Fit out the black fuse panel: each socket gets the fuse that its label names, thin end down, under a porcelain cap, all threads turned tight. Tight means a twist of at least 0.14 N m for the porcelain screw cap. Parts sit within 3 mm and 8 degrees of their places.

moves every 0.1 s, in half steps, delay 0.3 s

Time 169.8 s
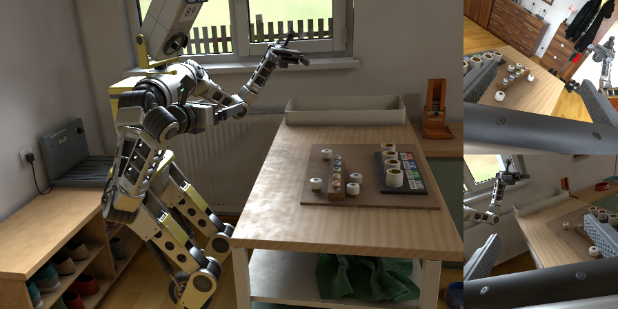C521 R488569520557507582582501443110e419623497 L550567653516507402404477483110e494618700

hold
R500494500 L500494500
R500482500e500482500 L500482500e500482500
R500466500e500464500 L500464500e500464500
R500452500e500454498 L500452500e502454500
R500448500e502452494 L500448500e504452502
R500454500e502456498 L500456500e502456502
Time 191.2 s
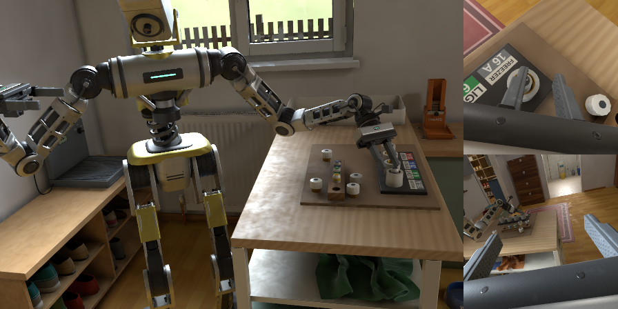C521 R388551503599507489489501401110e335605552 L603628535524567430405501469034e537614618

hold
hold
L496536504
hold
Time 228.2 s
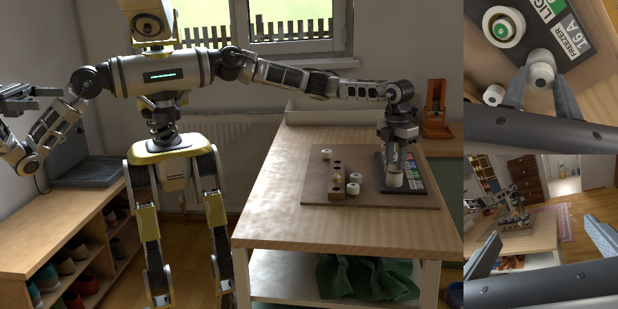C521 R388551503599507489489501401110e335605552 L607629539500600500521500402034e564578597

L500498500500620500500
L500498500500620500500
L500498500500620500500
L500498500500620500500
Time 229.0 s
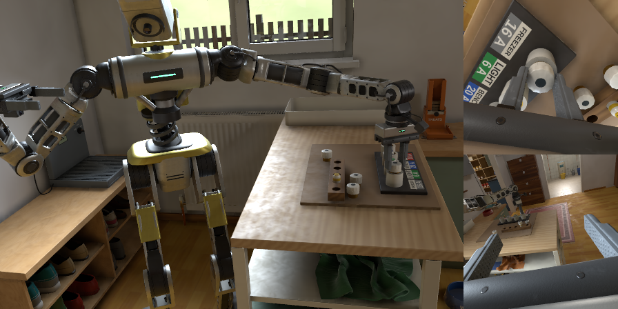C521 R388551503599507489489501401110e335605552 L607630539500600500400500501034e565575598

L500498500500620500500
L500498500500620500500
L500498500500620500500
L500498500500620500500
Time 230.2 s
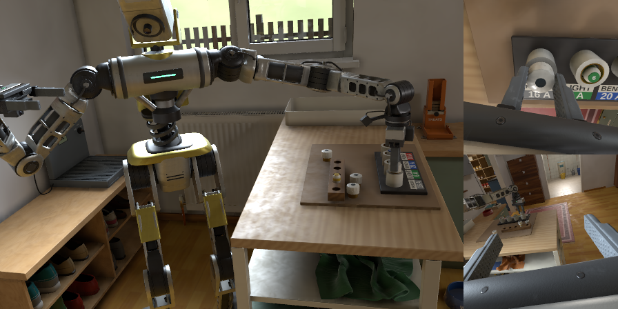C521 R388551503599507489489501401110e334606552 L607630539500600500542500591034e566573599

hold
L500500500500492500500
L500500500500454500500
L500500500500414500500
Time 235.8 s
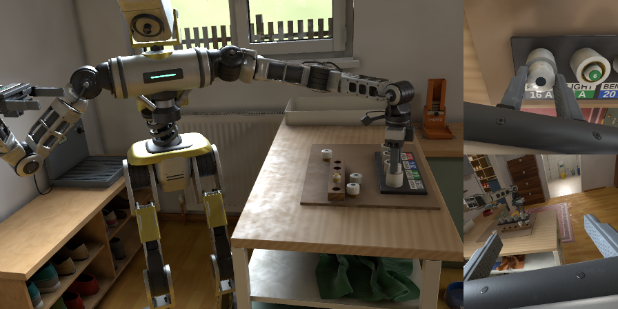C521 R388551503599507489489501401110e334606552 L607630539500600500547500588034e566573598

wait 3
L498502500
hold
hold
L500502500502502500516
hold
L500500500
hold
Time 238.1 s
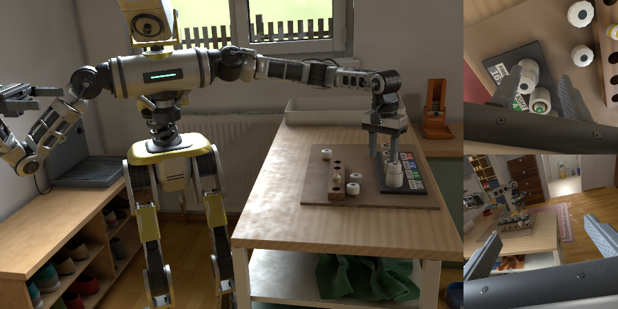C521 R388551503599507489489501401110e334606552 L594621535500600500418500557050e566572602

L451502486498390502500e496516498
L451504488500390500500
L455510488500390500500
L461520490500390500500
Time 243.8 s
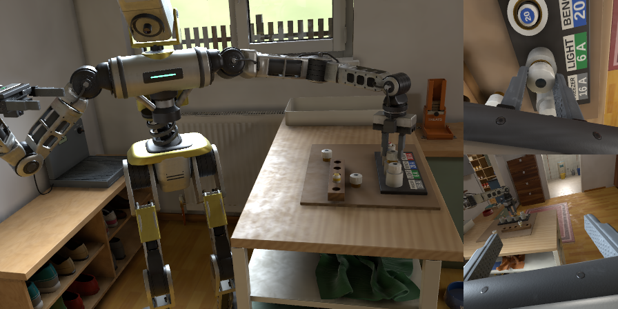C521 R388551503599507489489501401110e335606552 L611628556500600500564500423034e566568613

L500504500500612500500
L500504500500612500500
L500504500500614500500
L500504498500614500500
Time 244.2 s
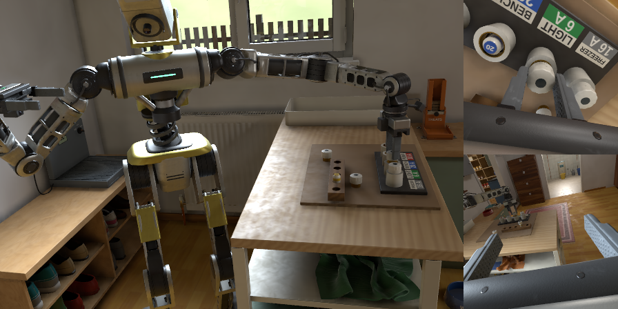C521 R388551503599507489489501401110e335606552 L611628556500600500495500400034e566568612

L500504498500614500500
L500504498500614500500
L500504498500614500500
L500504498500612500500
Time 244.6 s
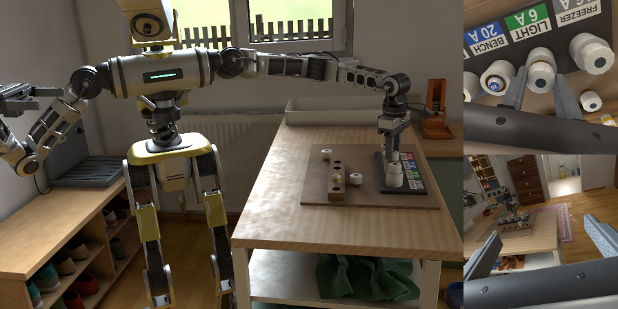C521 R388551503599507489489501401110e335606552 L611629556500600500417500445034e566567613

L500502498500612500500
L500502498500614502500
L500502498500614502500
L500502498500612500500
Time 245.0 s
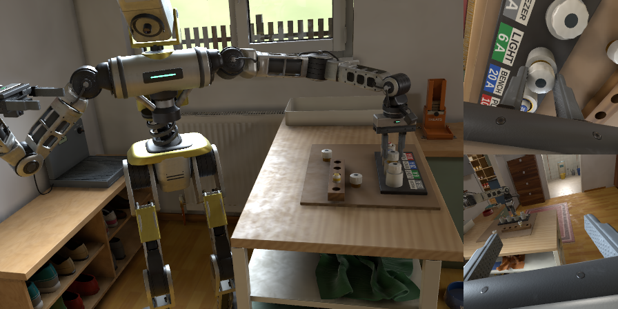C521 R388551503599507489489501401110e335606552 L611629556500600500403500524034e566567613

L498502498500612500500
L498502498500612502500
L498502498500612502500e498508500
L498502498500612500500
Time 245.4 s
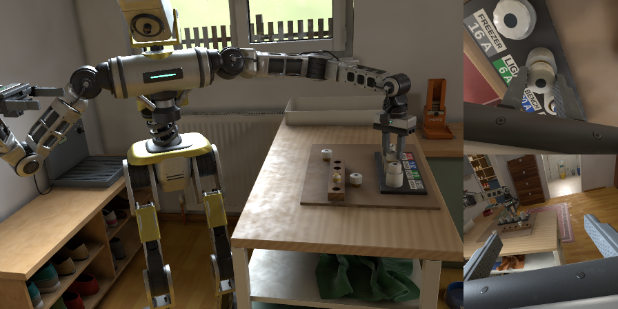C521 R388551503599507489489501401110e335606552 L611629556500600500445500583034e566566613

L498502498500588500500
L498502498500544502500
hold
hold
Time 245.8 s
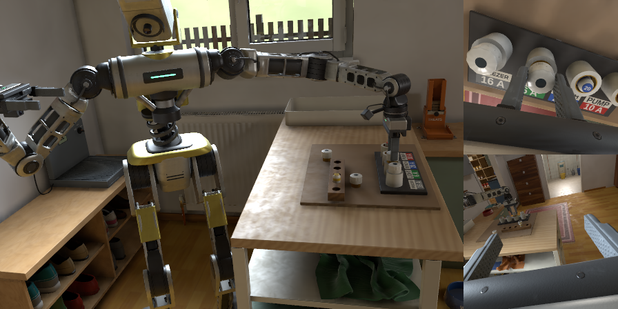C521 R388551503599507489489501401110e335606552 L611629556501600500533500595034e566567613

L498502498500500500513
hold
hold
hold
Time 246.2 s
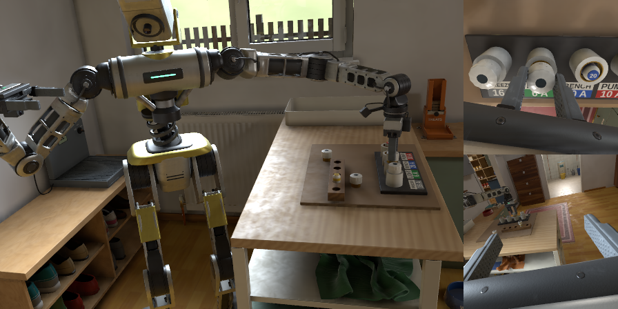C521 R388551503599507489489501401110e334606552 L611629556500600500543500590034e566567612

L500498502500490500500
L500498502500450500500
L500500500500406500500
L500500500500384500500
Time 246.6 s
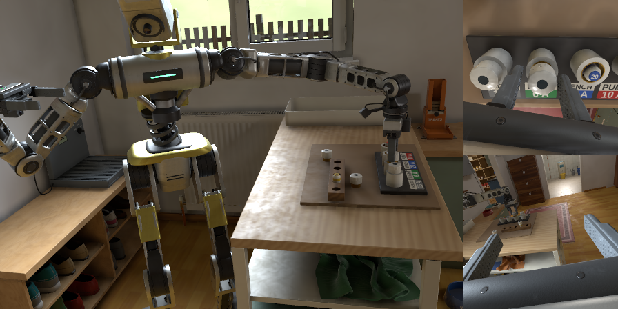C521 R388551503599507489489501401110e334606552 L611629556500600500543500590047e566567612

L500500500500380500500
L500498500500380500500
L500500500500380500500
L500500500500380500500
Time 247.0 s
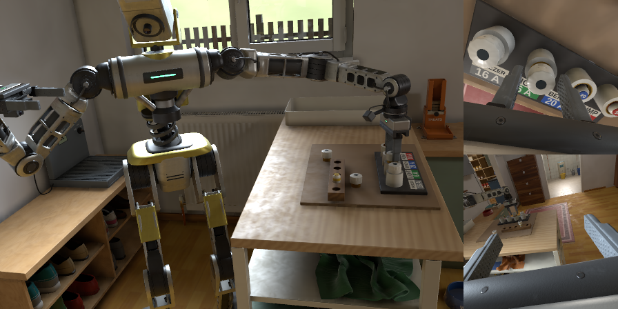C521 R388551503599507489489501401110e334606552 L611629556500600500475500597047e566567613

L500500500500380500500
L500500500500380500500
L500500500500380500500
L500500500500380498500
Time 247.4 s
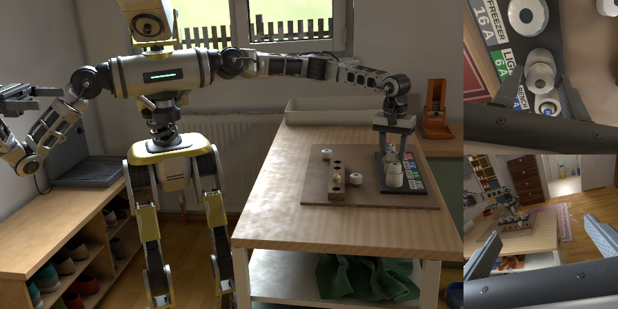C521 R388551503599507489489501401110e334606552 L611629556500600500409500541047e566567613

L500500500500380498500e500508500
L500500500500380500500
L500502500500380502500
L502498500500380500500
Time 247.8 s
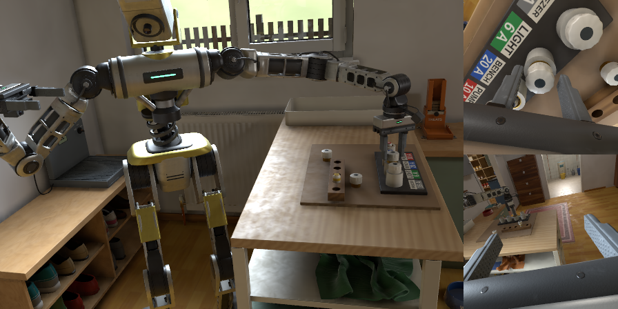C521 R388551503599507489489501401110e335605552 L611629556500600500411500454047e566567613

L500498500500380500500
L500500500500380500500
L500500500500380500500
L500500500500380500500
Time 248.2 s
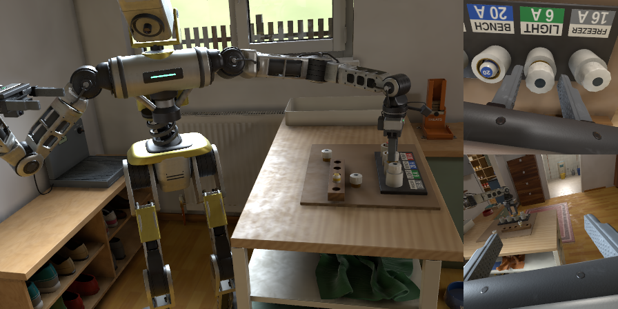C521 R388551503599507489489501401110e335605552 L611629556500600500470500405047e566568613

L500500500500380500500
L500500500500380500500
L500502500500388500500
L500500500500430500500
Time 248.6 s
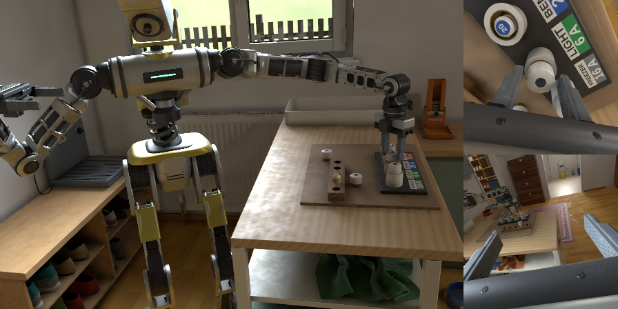C521 R388551503599507489489501401110e335605552 L611629556500600500564499424047e566568613

L500500500500474502500
hold
hold
L500500500500502500478
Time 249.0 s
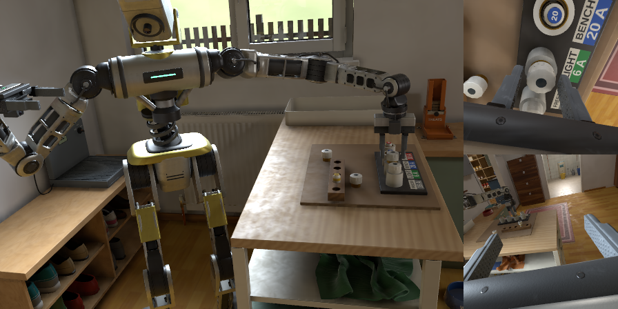C521 R388551503599507489489501401110e335605552 L611629556500600500598500478047e566569613

hold
hold
hold
L500500500500508498500
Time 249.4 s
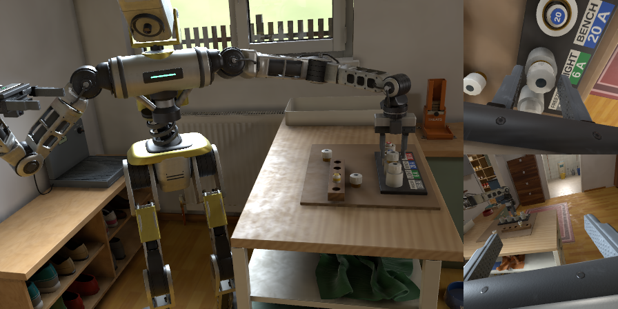C521 R388551503599507489489501401110e335605552 L611629556500600500598500478034e566569612

L500500500500550498500
L500500500500594500500
L500500500500614500500
L500500500500620500500
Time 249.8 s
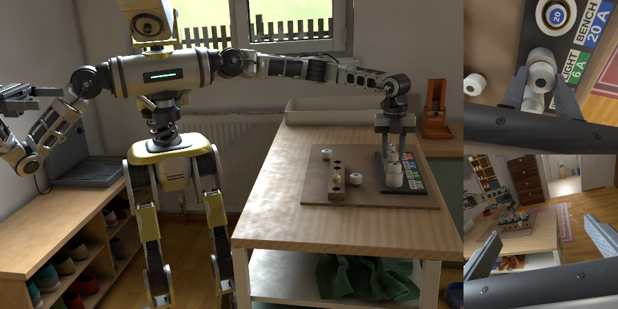C521 R388551503599507489489501401110e335605552 L611629556500600500596500471034e566569613

L500500500500620500500
L500500500500620500500
L500500500500620500500
L500500500500620500500
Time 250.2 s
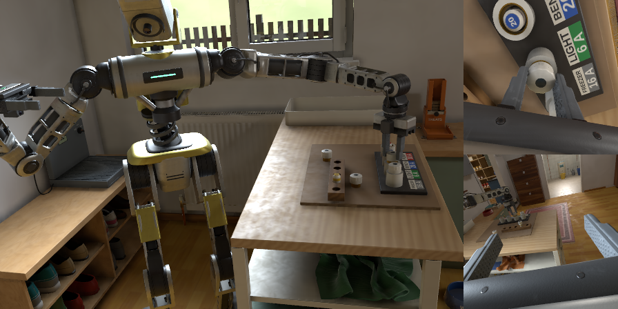C521 R388551503599507489489501401110e335605552 L611629556500600500542500409034e566568613

L500500500500620500500
L500500500500620500500
L500500498500620500500
L500500498500620500500e498508500
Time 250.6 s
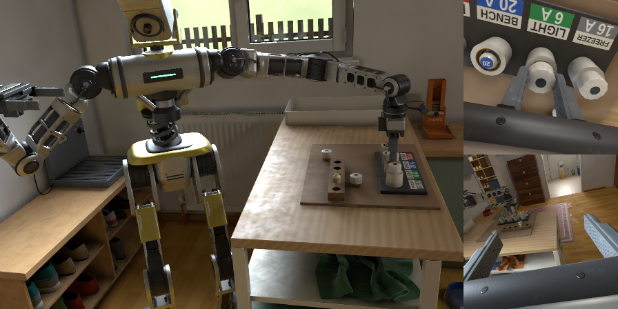C521 R388551503599507489489501401110e335605552 L611629556500600500455500410034e566567613

L500500498500620500500
L500500498500622500500
L498500498498622500500
L498500498498620500500
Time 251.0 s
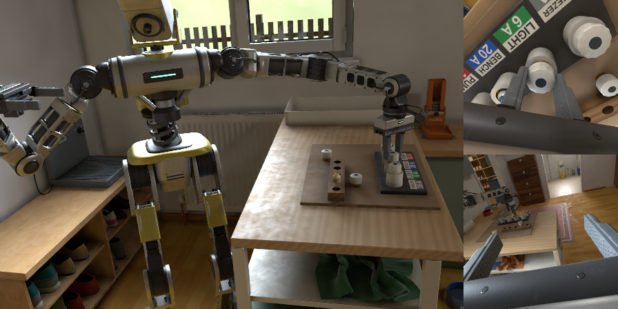C521 R388551503599507489489501401110e335606552 L611629557500600500402500479034e566568613

L498500498500620502500
L498500498500620500500
L498500498500620500500
L498500498500620502500
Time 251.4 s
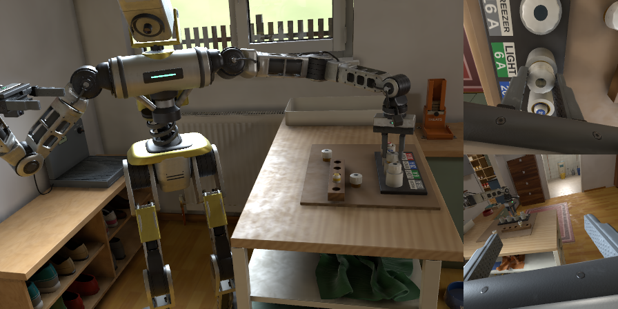C521 R388551503599507489489501401110e335606552 L611630557500600500423500563034e566567613

L498500498500620502500
L498500500500612500500
L498500500500572500500
hold
